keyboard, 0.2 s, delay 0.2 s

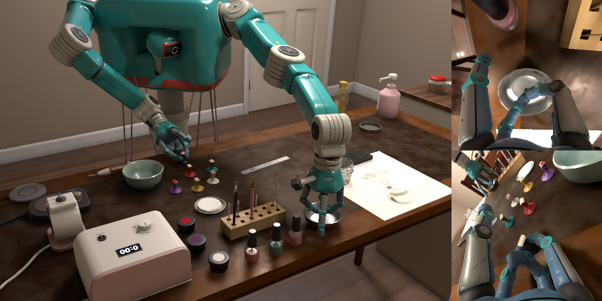R -131 591 1181, 57 47 -67, -31 88 35, 44, tips 0 -75 123, 9 0 125, 0 -17 79, -8 0 125. L 223 587 870, 0 100 0, -98 0 21, 0, tips 0 8 110, 75 0 122, 0 -1 111, -76 0 122. Camera 612, 0 44 90, 100 0 0

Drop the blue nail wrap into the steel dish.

L> z3 thumb 0 10 4 index 12 0 -6 middle 0 -16 5 ring -11 0 -7
